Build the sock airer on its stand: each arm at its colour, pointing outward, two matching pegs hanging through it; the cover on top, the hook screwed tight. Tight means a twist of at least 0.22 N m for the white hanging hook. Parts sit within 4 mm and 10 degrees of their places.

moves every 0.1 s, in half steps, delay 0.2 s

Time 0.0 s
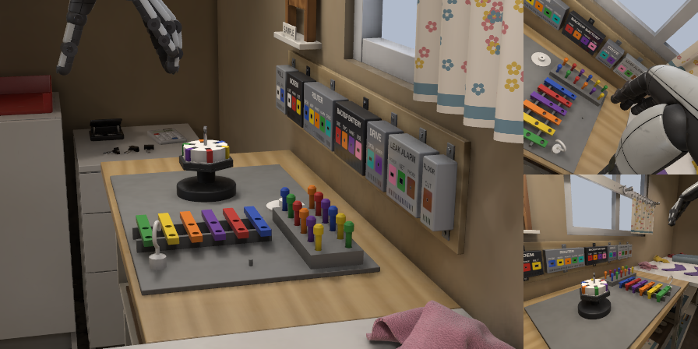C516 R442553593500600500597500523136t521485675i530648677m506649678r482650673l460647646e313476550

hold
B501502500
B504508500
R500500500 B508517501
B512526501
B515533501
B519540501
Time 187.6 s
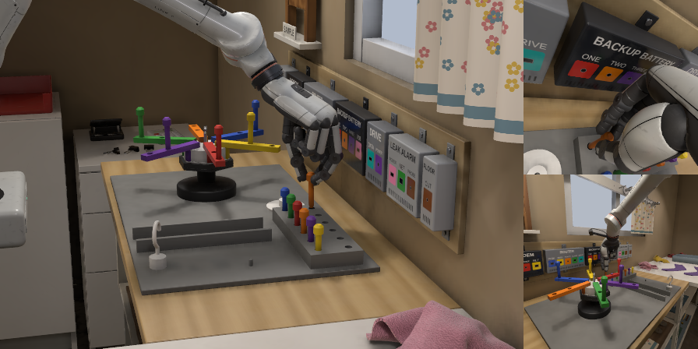C516 R523616660501600501594500465007t521551677i534578678m509581679r486559582l469559574e394512665

R459404544499488502500t500510497
R450416559500484500500i499495498m500493497
R442430567500480500500
R436442572501478502500
R431452576501478502500i499496499
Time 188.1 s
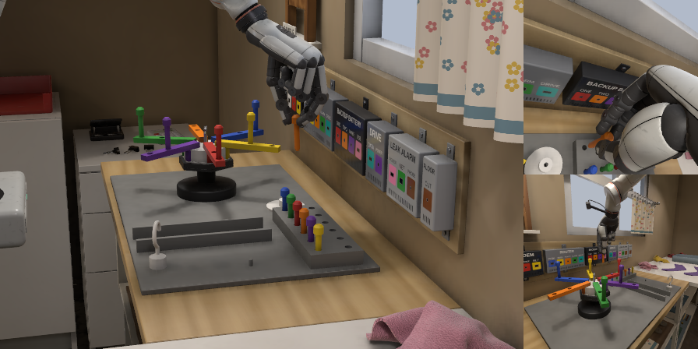C516 R515589670501600500596499474007t521551677i534577678m509581678r485561580l469559572e379505667

R428462580501478502500
R427470583501476502500
R426478585501474502500
R424486585501476502500
R424492587501476502500
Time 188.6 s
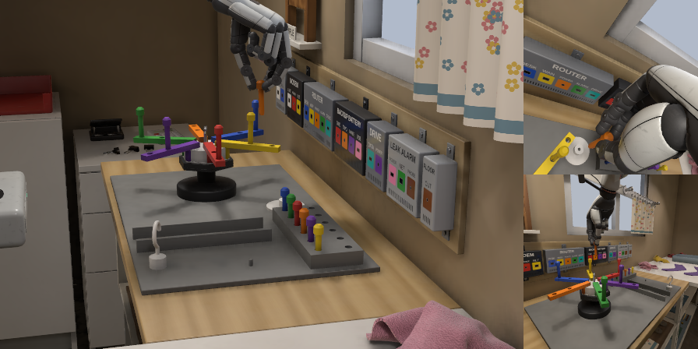C516 R497577691501600500600499494007t521551677i534577678m509581678r485561580l469559572e362500667

R424500587501474502500
R424508585501474502500
R425516583501476502500
R427526581501476502500
R439536568503480503500
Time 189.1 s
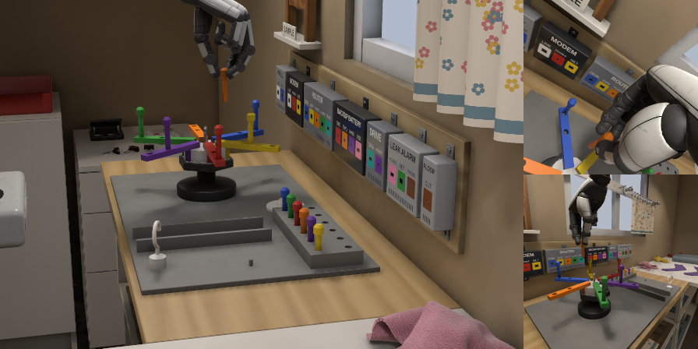C516 R477576714501600499599499517007t521551677i534577678m509581678r485561580l469559572e349499665

R458544546503486503500
R476540527503492503500
R489524511501496502500
R495508503
Rt499507498i499497499m499495498
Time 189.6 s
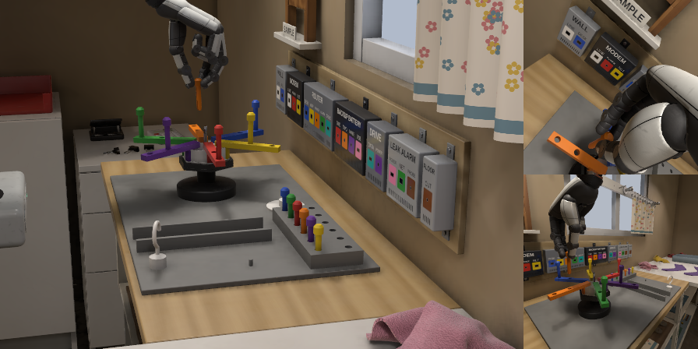C516 R463585729501600500595500532007t521551677i534577678m509581678r485561580l469559572e346499663

hold
R498500499
hold
hold
R500518500498500499500
R499536502496500501500
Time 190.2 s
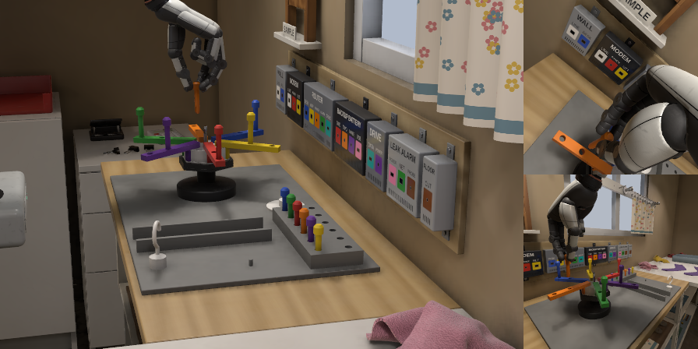C516 R463586730500600500595500532007t521551677i534577678m509581678r485561580l469559572e346499663

R499540504496500501500
R498530499
R499522498
R499514498
R499510498
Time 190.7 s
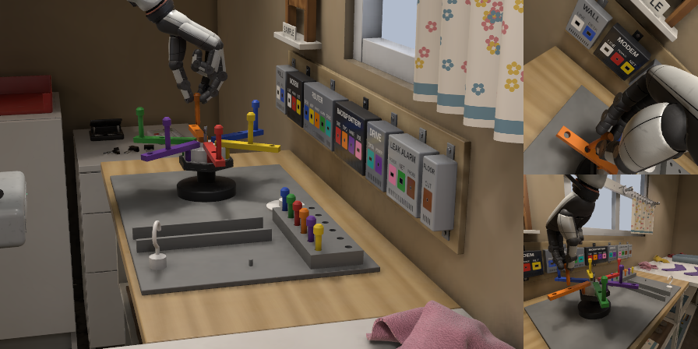C516 R463593730500600497595501533007t521551677i534577678m509581678r485561580l469559572e349499665

R499508498
R501506498
R501504498
R499506498t499508498
Rt499509497
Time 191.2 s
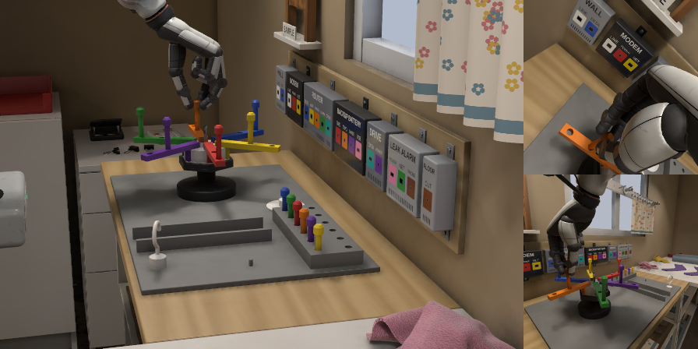C516 R463596730500600497595501532007t521551677i534577678m509581678r485561580l469559572e349499665

R499506498t499510497i499496499m500494498
Ri499496498
hold
hold
R499502498t499505499i500498500m500497499
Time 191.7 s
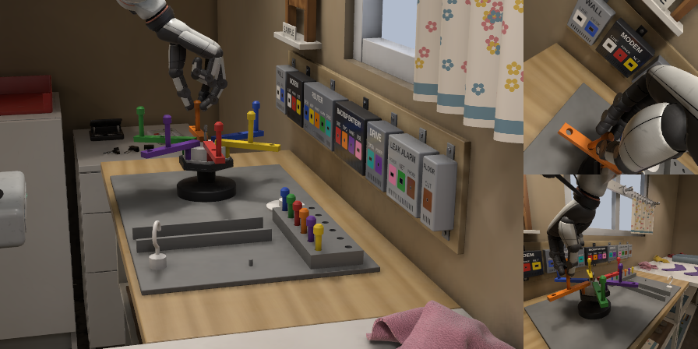C516 R463597730500600497595501533007t521551677i533577678m509581679r485561580l469559572e349499665

Rt500499500i500500501m500499500
R499500498i500501500m500501500
Rt500499500i500502500m500502500
R498500499t500499500i500503500m500503500
R500496500t500498500i500503500m500503500
R501490498t500493500i500510500m500508500r500499502l501497503
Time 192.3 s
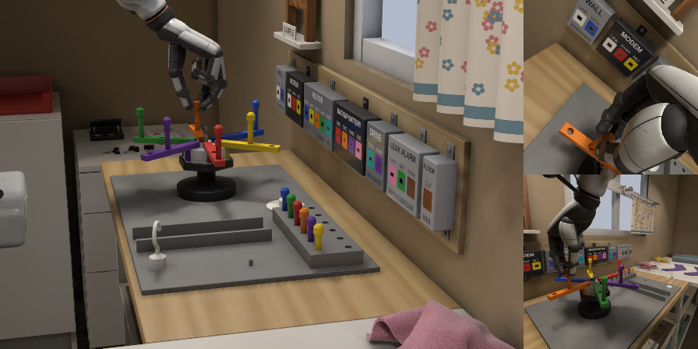C516 R463597730500600497595501532011t521549677i534579678m509582679r485561580l469559572e349499665

R499482498t501495500r500497509l501496505
R499474498t501497500m500504499r500499507l501497509
R499468496r500499504
R501474488502506501500r500500503l501499504
R502484478502514499500r500500503l501500503
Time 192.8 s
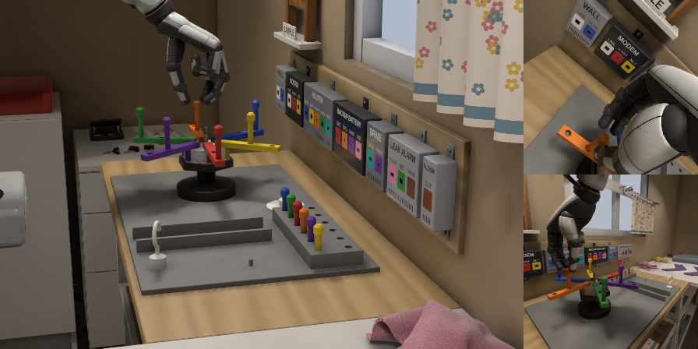C516 R463593730500600497595501532025t521543677i534589678m509590678r486559587l469556579e348499665

R500486469502520499500r500500503
R500484463502522499500r500500503l500500502
R501484465502520499500r500500503l500500502
R502488471502516501500
R500492484500510500500r500499502
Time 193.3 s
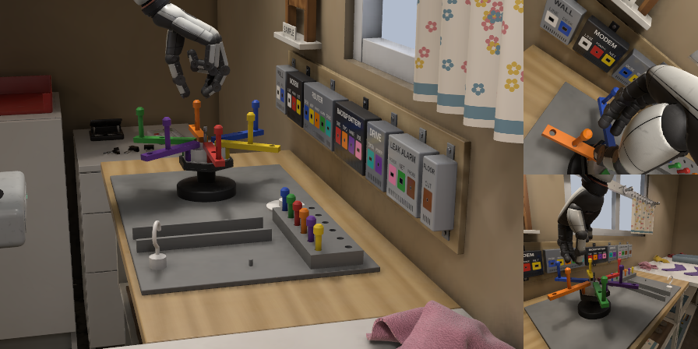C516 R463588723501600500598499518025t521543677i534589678m509589678r486558591l469555584e344499663

hold
hold
R501500498
hold
Rt500489502i501516501m500506501r500500502
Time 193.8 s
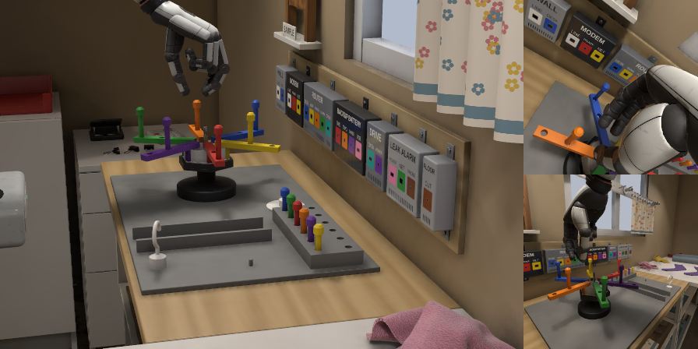C516 R463587721501600501599499512025t521543677i534589678m509589678r486557594l469555585e343500662

Rt499459502i501549496m500529501r499504521l501499506
Rt499428490i499573484m499567490r496536556l498511542
Rt498424477i498572473m497580475r491591559l492560563
Rt499444472i495544477m497563471r497614531l482612534
Rt500471479r501587498l488608493
Rt502489489i498510491m499513490r504540487l495562473
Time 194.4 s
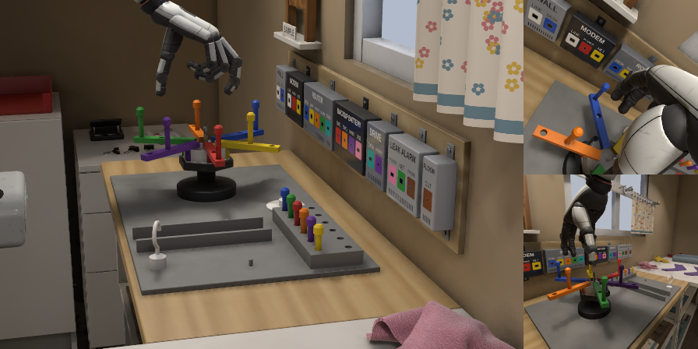C516 R464587720501600501599499512136t521476671i534660665m508652670r482591650l468566629e343499662

Rr502517490l502520482
Rt501499498i500505496r500510494l501507491
R499500498l500506492
R499508487500506500500
R500516477499514502500l500502498
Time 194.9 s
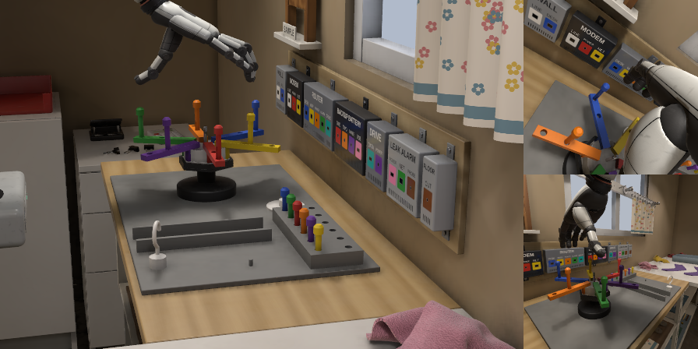C516 R464587720501600501599499512136t522447649i530684647m506685648r483684645l456676620e343499662

R503526468501520502500
R504530464500522500500
R501528465500520500500
R499520473500516500500l500500499
R500510484498510499500
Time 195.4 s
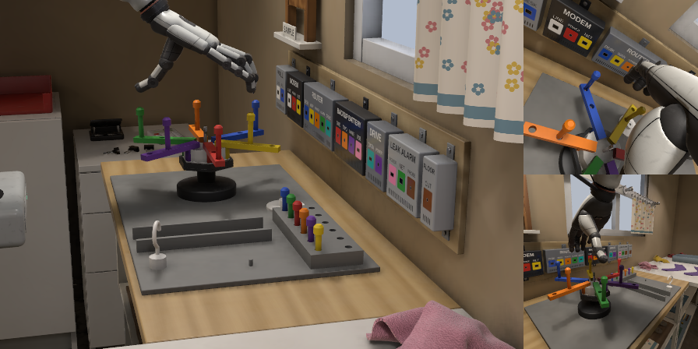C516 R464592714500600501600500498136t522447649i530685647m506685648r482686643l456680616e343499662

R500504494
hold
Rl499503496
R500500500
R502510501501500504500
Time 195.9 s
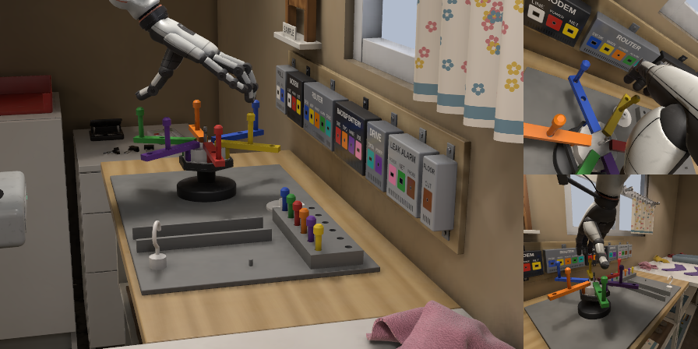C516 R464595711500600501600500490136t522447649i530685647m506685648r482686643l457677619e344499662

R504520501502502509500
R502522501
R500516500
R498508499
R498504499
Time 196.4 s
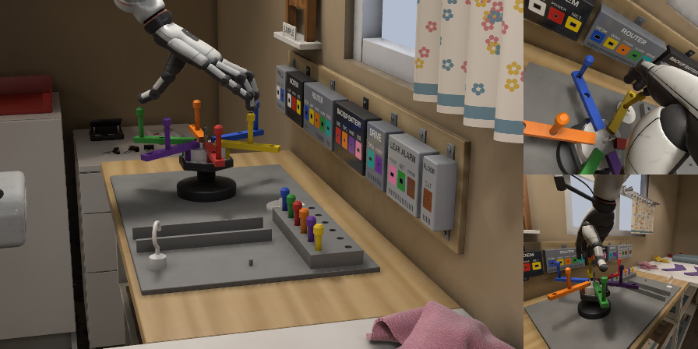C516 R465599711496600501599504489136t522447649i530685647m506685648r482686643l456679616e347499664

R496502499
R492502500
R494504500500500500500
R496508499501500498500r500498501
R498510499501500502500
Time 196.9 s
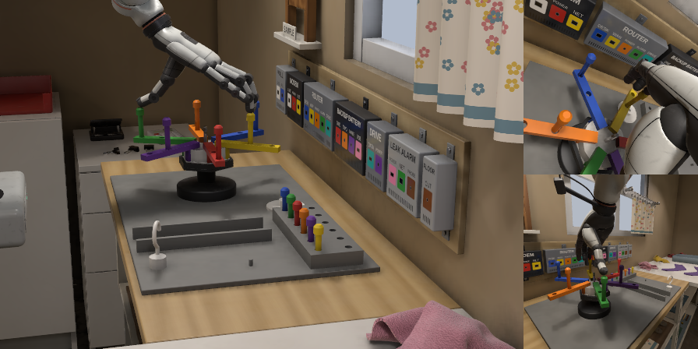C516 R464600711497600501599503489136t522447649i530685647m506685648r482687642l456679616e347499664

R500512500502500507500
R501518498503500511500r500497502
R501522498504500516500r500496503
R501526498505502518500r500495504
R501528498507502521500r500494505
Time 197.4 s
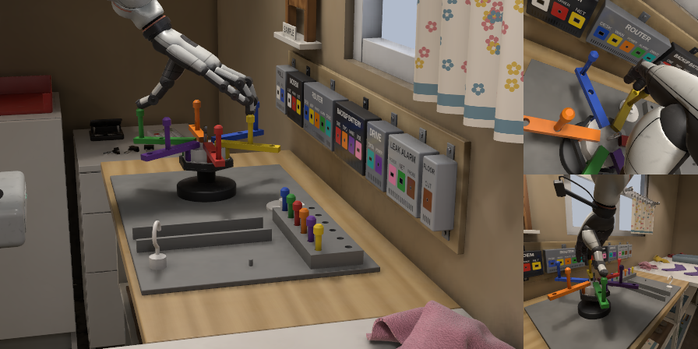C516 R464602712495600501599505490136t521447649i530685647m506685648r482689640l456679616e348499665

R499526498507500519500
R499526498506500516500r500493506
R496526499504502514500
R496528499504502507500r500493505
R496528499501500498500
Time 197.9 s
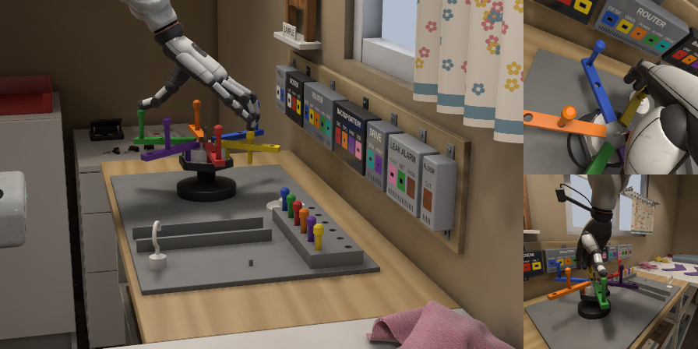C516 R464606712482598504598518490136t521447649i530685647m506685648r483688641l456679616e355500668

R492528498498500491500t499500500r500493505
R490532499499500489500r500493505
R492532500499500489500
R492532500497502489500
R492532500497502489500r500493506
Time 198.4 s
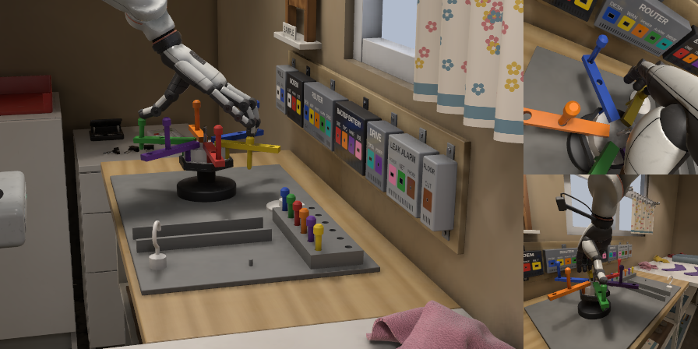C516 R464610711488599503599512490136t521447649i530685647m506685648r482687642l456679616e354500667

R494530500500500492500
R494526500501500496500
Rr500492506
hold
Rt500501501
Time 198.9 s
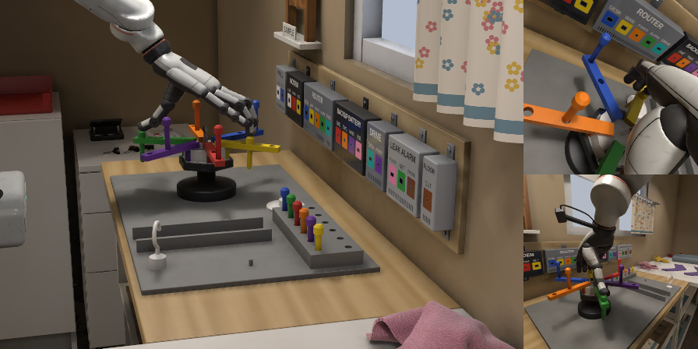C516 R464613712498600500599502489136t521447648i530685647m506685648r482687642l456679616e352499667

Rr501490507
R497516497
R497478497r502490507
R497438497r502490507
R499424498r501494504
R499438498r500505496
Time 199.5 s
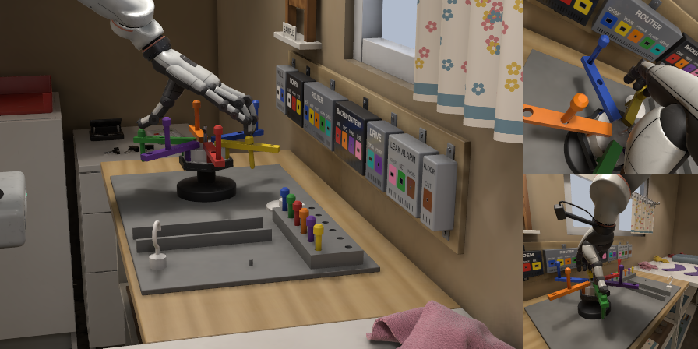C516 R464610712497600500599503489136t521448649i530685647m506685648r482680647l456679616e351499666

R502458499500494500500r499507495
R502470499500488500500t500500499r499507495
R504482499500480500500
R504488499500472500500
R504492499502466501500t501499499
